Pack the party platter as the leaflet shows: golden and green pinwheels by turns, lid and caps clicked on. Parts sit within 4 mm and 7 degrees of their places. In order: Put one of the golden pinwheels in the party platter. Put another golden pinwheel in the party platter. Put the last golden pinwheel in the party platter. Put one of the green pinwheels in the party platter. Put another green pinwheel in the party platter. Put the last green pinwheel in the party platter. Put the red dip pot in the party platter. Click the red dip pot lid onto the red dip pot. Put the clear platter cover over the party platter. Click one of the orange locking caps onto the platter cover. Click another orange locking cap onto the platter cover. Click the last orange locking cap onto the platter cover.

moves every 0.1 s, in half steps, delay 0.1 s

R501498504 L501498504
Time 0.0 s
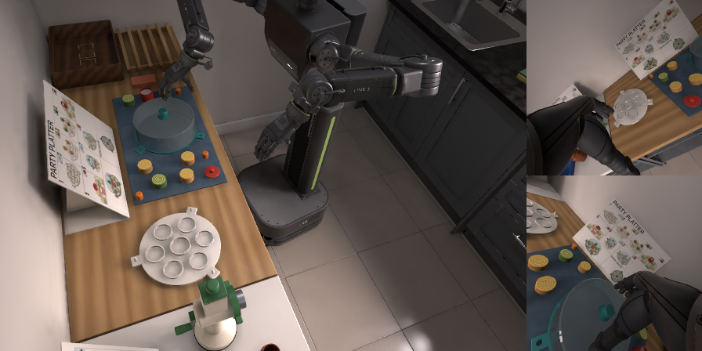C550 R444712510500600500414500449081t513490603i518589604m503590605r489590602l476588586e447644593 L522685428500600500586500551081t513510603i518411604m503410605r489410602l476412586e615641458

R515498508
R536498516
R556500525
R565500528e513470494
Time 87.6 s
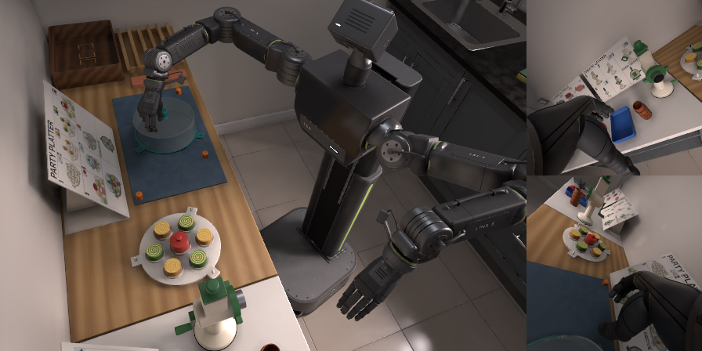C550 R430719481500600499476499403040t513513604i520566605m506566605r492534555l482533550e485672558 L566685329500600500578500562081t513510603i518411604m503410605r489410602l476412586e654641370

R493532626502520499500e561514542
R494534611502518499500e550516533
R497532591502516499500
R500528569500512500500
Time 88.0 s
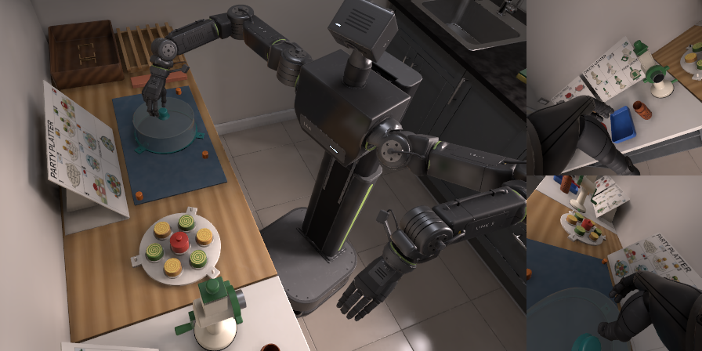C550 R428724503500600500464500407040t513513604i520566605m506566605r492534555l482533550e496674566 L566685329500600500578500562081t513510603i518411604m503410605r489410602l476412586e654641370

R500518542500508500500
hold
R502502506
hold
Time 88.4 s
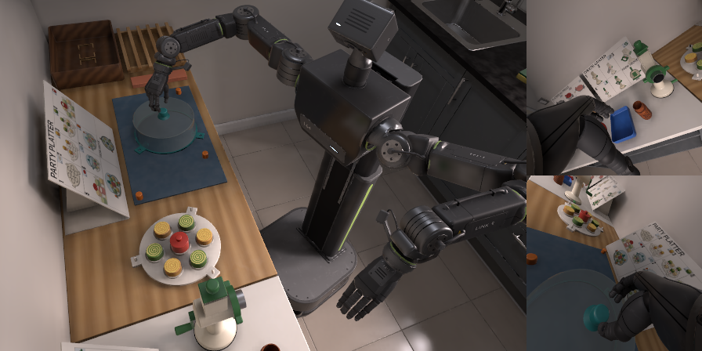C550 R427728512500600499459499409040t513513604i520566605m506566605r492534555l482533550e500675568 L566685329500600500578500562081t513510603i518411604m503410605r489410602l476412586e654641370

hold
R504510499
R504520499
R504530499
R502530499t500504500i500498500m500497500
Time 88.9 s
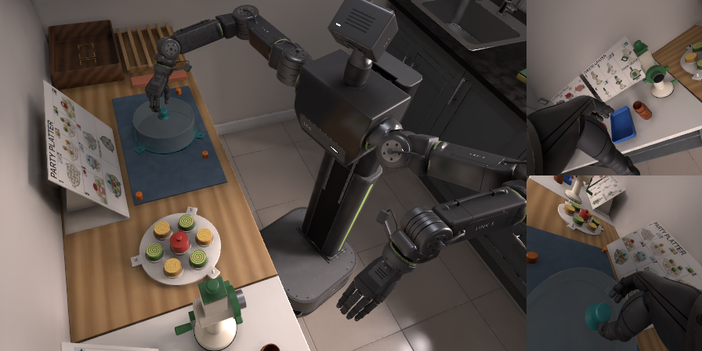C550 R428730512500600500459500409040t513513604i520566605m506566605r492534555l482533550e499675568 L566685329500600500578500562081t513510603i518411604m503410605r489410602l476412586e654641370

R503528501t500506500i500495500m500495500
R503520501m500495500
R503512501t500504500i500496500m500495500
Rt500504500i500496500m500495500
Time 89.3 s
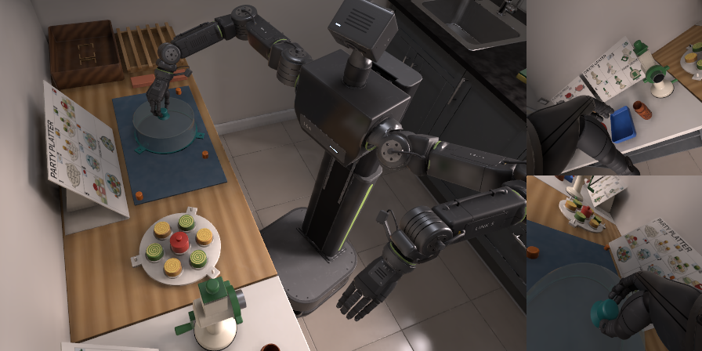C550 R428735512500600500459500409031t513518604i520562605m506561605r492534555l482533550e499675568 L566685329500600500578500562081t513510603i518411604m503410605r489410602l476412586e654641370

Ri500496500m500499500
Rt500498500i500496500
Rt500503499i500499500m500497499
Rt501509498i499498499m499494498r500500498l500500499
Rl500500498
R502496499i499497500r500500497
R503478497i500497500l501500498
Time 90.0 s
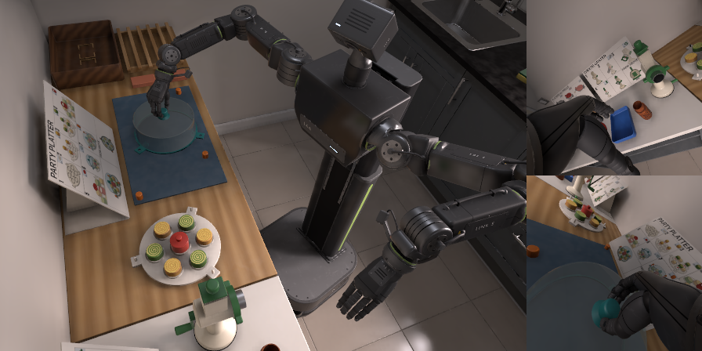C550 R428735512500600500459500409026t513520604i520559605m505558605r492534554l482533549e499675568 L566685329500600500578500562081t513510603i518411604m503410605r489410602l476412586e654641370

R503460489r500500498l501500498
R503448463t500510498i500496499m500494499r500500498
R505448436500502500500i499495499r500500498l500500498
R506460404500504500500t500506499i500497499m500496499r500500498l500500498
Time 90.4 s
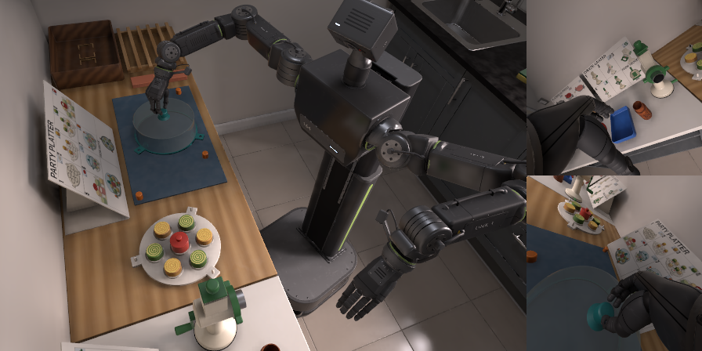C550 R428730510500600500459500409017t513526603i520556605m505554604r492533551l483533546e499675568 L566685329500600500578500562081t513510603i518411604m503410605r489410602l476412586e654641370

R508472383500508500500t500505499i500497499m500497499r500500498
R508482391500508500500t500497502i501498501m501498501r500500505l500499505
R508488431t499497502m501498501
R506494471t500498502i500498501m500498501r500501505
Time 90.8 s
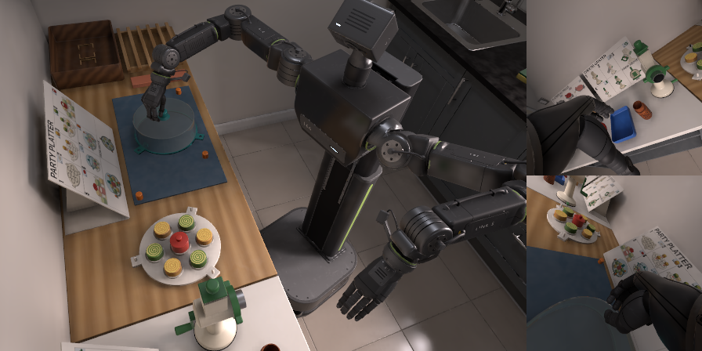C550 R429725492500600500456500410008t513531603i520553604m505551604r492533551l482533546e492673563 L566685329500600500578500563081t513510603i518411604m503410605r489410602l476412586e654641370

Rt500502501i500495500m500496501
Rt500504500i500495500m500496500
Rt500505500i500495500m500495500
Rt500505500i500495500m500495500
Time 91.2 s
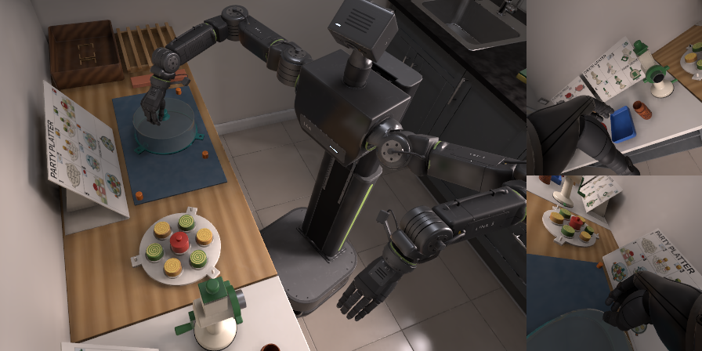C550 R429724488500600500455500411005t513530605i520549605m505547605r492534556l482532550e490673562 L566685329500600500578500562081t513510603i518411604m503410605r489410602l476412586e654641370

R501494502t500495500i500504500m500506500
R502476508t500493500i500507500m500509500
R502464520
R498478549500498500500
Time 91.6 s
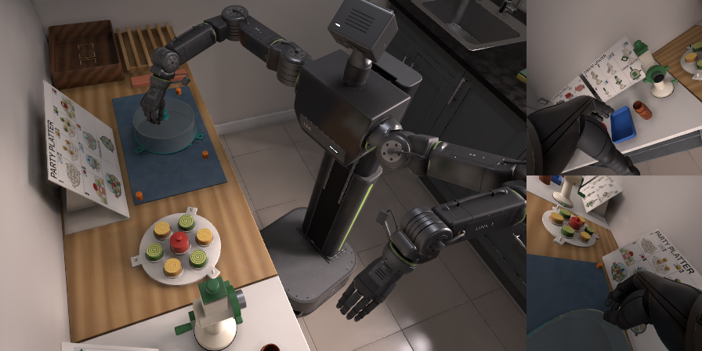C550 R429723489500600500455500411008t513529605i520549605m506549605r492534556l482532550e490673562 L566685329500600500578500562081t513510603i518411604m503410605r489410602l476412586e654641370

R496504576500496500500t500497500i500502500m500502500
R495528594500494500500t500493500i500507500m500507500
R497538593500494500500t500487500i500512500m500512500
R498536580500494500500i500511500m500511500
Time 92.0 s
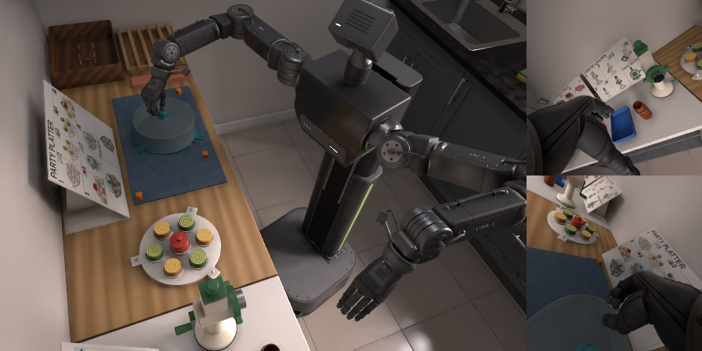C550 R428722499500600500457500410018t513524605i520555606m505555605r492534556l482532550e495673566 L566685329500600500578500562081t513510603i518411604m503410605r489410602l476412586e654641370

R500530561
R501518537
hold
hold
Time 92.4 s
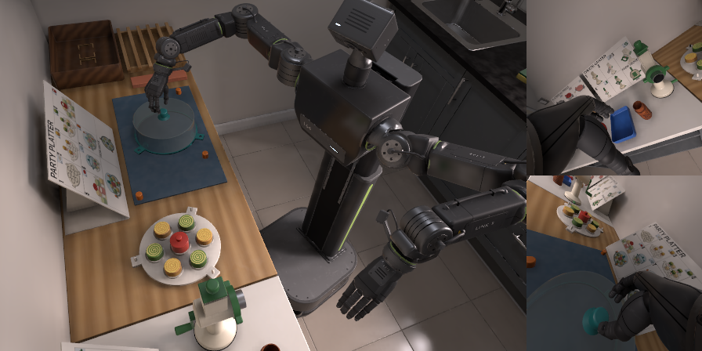C550 R428728511500600499459500409040t513514604i520565606m506565605r492534556l482532550e499674568 L566685329500600500578500562081t513510603i518411604m503410605r489410602l476412586e654641370

hold
R502510499
R504520499
R504528501
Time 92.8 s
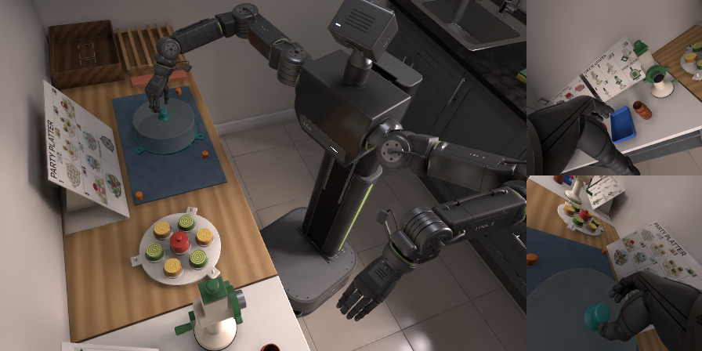C550 R428729511500600500459500409040t513513604i520566606m506566605r492534556l482532550e499674568 L566685329500600500578500562081t513510603i518411604m503410605r489410602l476412586e654641370

R503530501t500504500i500496500m500497500
R503526501t500506500i500494500m500495500
R502520499i500494500m500495500
R502512499t500505500i500494500m500495500
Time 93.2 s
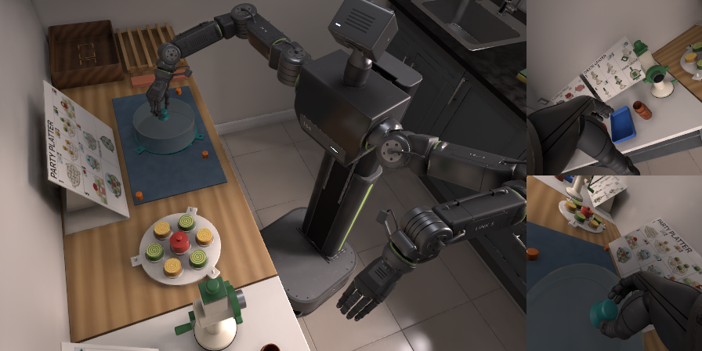C550 R428734511500600500459500409032t513517605i520561606m506562605r492534556l482532550e498674568 L566685329500600500578500562081t513510603i518411604m503410605r489410602l476412586e654641370

Rt500504500i500494500m500495500
Rt500499500m500495500
Rt500504499i499497499m500498499
Rt501512497i499494498m500496498r500500498l500501499
Rt502520494i498491497m499493497l501500498
Rt502521494m499492497r500500497l501500498
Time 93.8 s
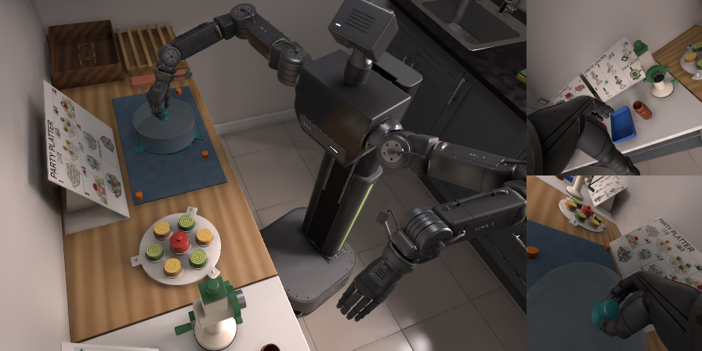C550 R428735511500600500459500409026t513519604i520557605m506558605r492534555l482533550e498674568 L566685329500600500578500562081t513510603i518411604m503410605r489410602l476412586e654641370

R503496501i498490497l501500498
R501480497i499489497m500491497r500500498l500500498
R501460489r500500498l500500498
R502448466r500500498l500500498
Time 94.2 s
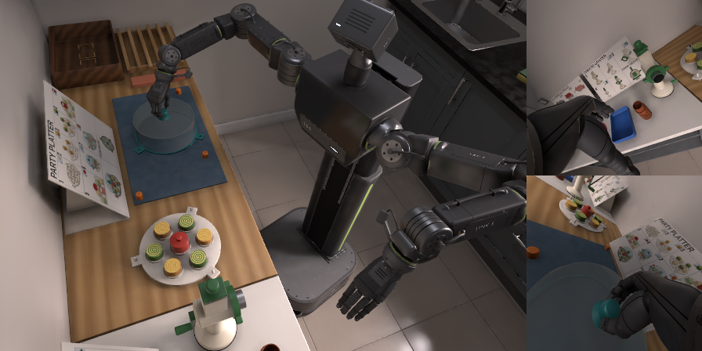C550 R428735511500600500459500409025t512520604i520557605m505558605r492534552l483533547e498674568 L566685329500600500578500562081t513510603i518411604m503410605r489410602l476412586e654641370

R505444436500502500500
R506454404500504500500r500500498l500501498
R508466383500508500500
R512474371500510500500
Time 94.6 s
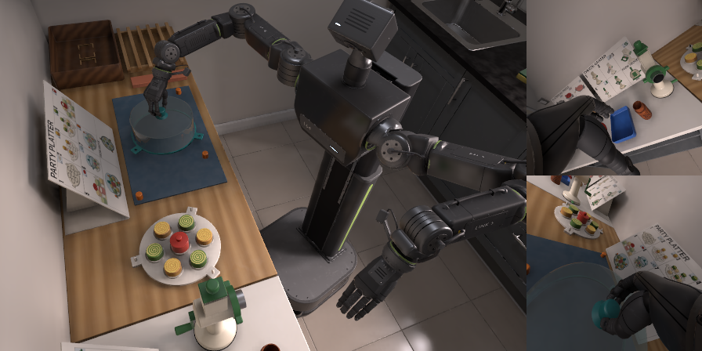C550 R428727502500600500458500409025t512520604i521557605m505558605r492534550l482533545e495673566 L566685329500600500578500562081t513510603i518411604m503410605r489410602l476412586e654641370

R516478368499512503500r500501498l500501499
R520478368499516503500
R522478368498518501500
R524476369498520501500e435490430 Le500500500
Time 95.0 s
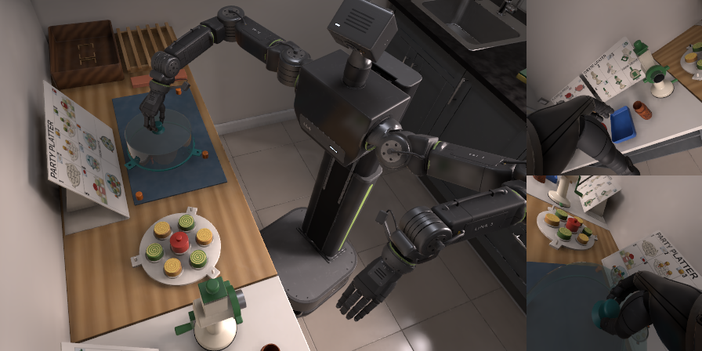C550 R430723479500600501452501412025t512520604i521557605m505558605r492534548l482534543e486672558 L566685329500600500578500562081t513510603i518411604m503410605r489410602l476412586e654641370

R526476368498522501500r499501499l500501499
R529476370499522503500
R533478370498522501500
R536478372498524501500
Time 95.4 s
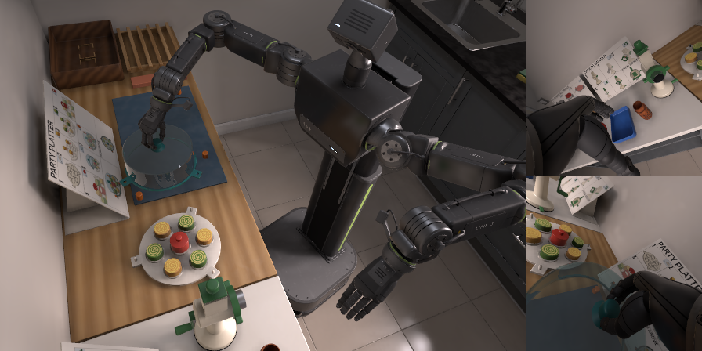C550 R434720456500600500441501419025t512520604i521557605m505557605r491535547l482535543e475670545 L566685329500600500578500562081t513510603i518411604m503410605r489410602l476412586e654641370

R538480373500524500500
R540482372500522500500
R543486374498522501500e462484369
R547490375498520501500
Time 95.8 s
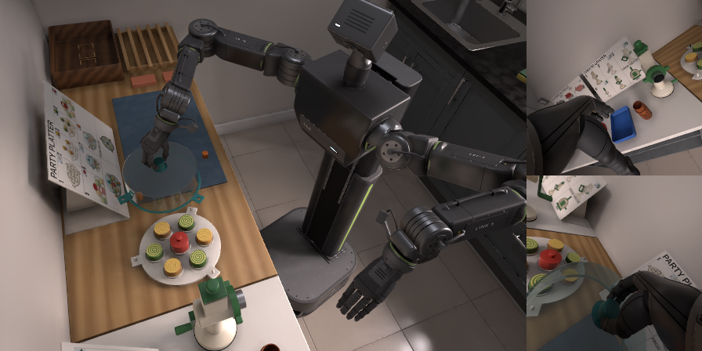C550 R440717434500600501431501428025t512520604i521557605m505557605r491535547l482536542e465668526 L566685329500600500578500563081t513510603i518411604m503410605r489410602l476412586e655641371

R547492375498518501500
R550494376498516501500
R552498377499512503500e502492363
R555502380498510501500e513480366
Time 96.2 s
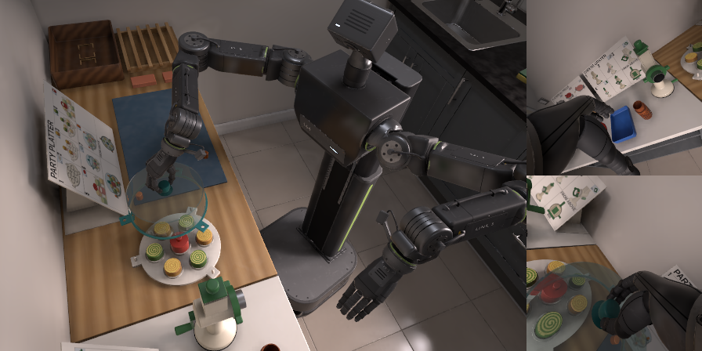C550 R448716412501600500423501436025t512520604i521557605m505557605r491535547l482536542e461667503 L566685328500600500578500563081t513510603i518411604m503410605r489410602l476412586e655641371

R552510390e522478374
R540532419500504500500
R523552453
R509560482
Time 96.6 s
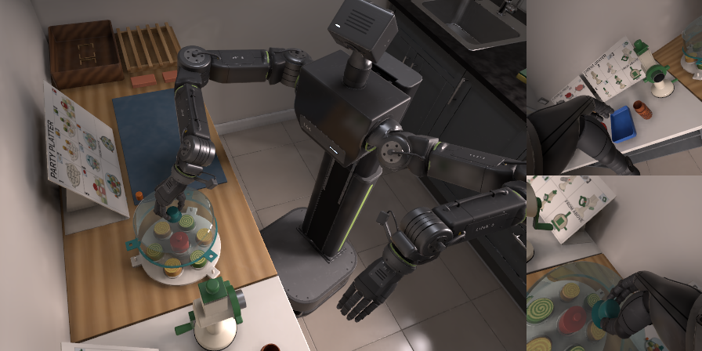C550 R457718392500600500420501440025t512520604i521557605m505557605r491535547l482536542e465664481 L566685328500600500578500563081t513510603i518411604m503410605r489410602l476412586e655641371

R501550497
R501530504498500501500
R501512504
hold
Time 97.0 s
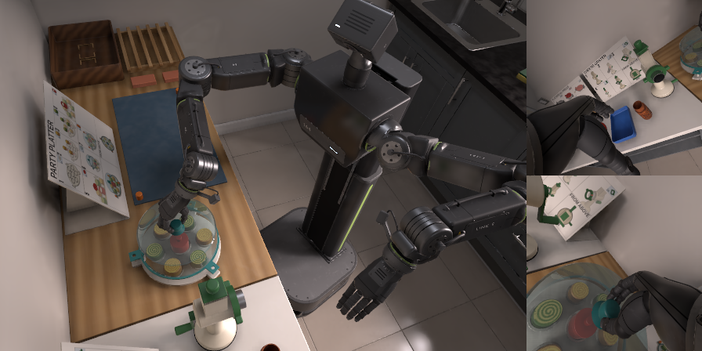C550 R458728389500600500420501441025t512520604i521557605m505557605r491535547l482536542e465669478 L566685329500600500578500562081t513510603i518411604m503410605r489410602l476412586e655641371

hold
hold
hold
hold
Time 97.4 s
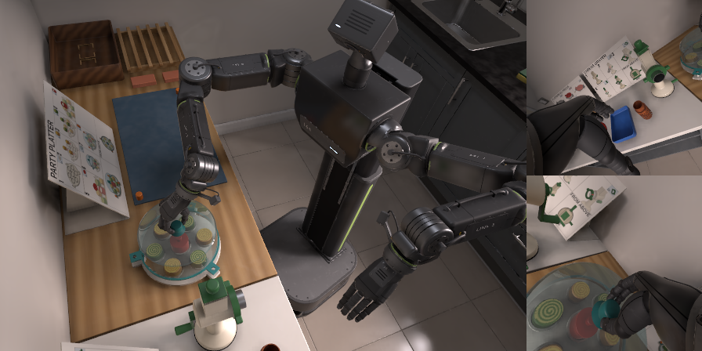C550 R459728389500600500420500441025t512520604i521557605m505557605r491535547l482536542e465669478 L566685328500600500578500563081t513510603i518411604m503410605r489410602l476412586e655641371

hold
R500496506
hold
hold
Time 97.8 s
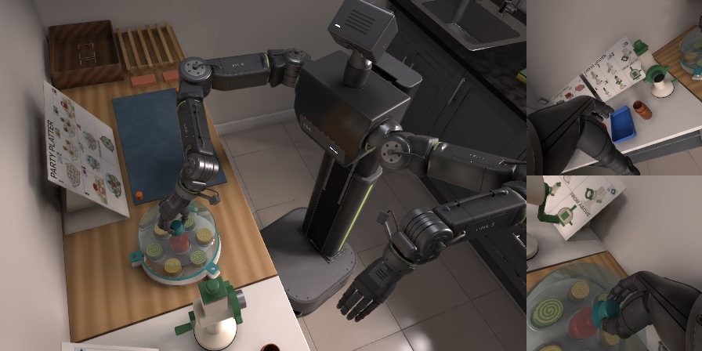C550 R459728389500600500420500441025t512520604i521557605m505557605r491535547l482536542e465669478 L566685328500600500578500562081t513510603i518411604m503410605r489410602l476412586e655641371

hold
hold
R501498502
hold
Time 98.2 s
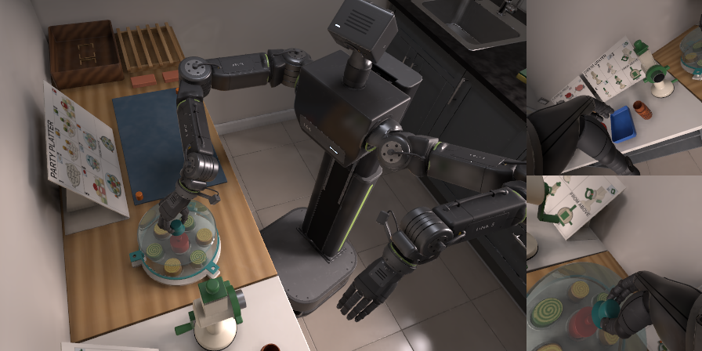C550 R458728390500600500420500441025t512520604i521557605m505557605r491535547l482536542e465669478 L566685328500600500578500562081t513510603i518411604m503410605r489410602l476412586e655641371

R501504502
R501506502
R501510504
R501508504
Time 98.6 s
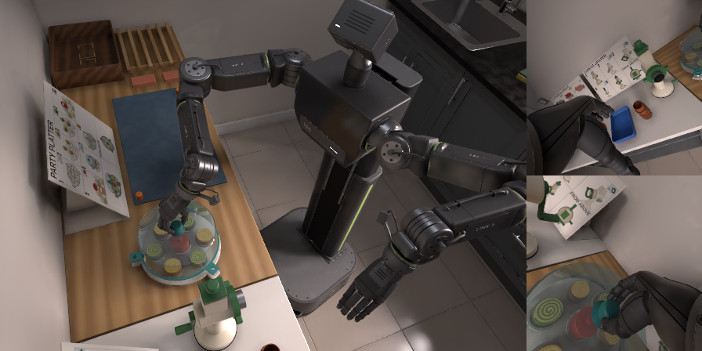C550 R458729389500600500420500441025t512520604i521557605m505557605r491535547l482536542e465670478 L566685328500600500578500562081t513510603i518411604m503410605r489410602l476412586e655641371

hold
hold
hold
hold
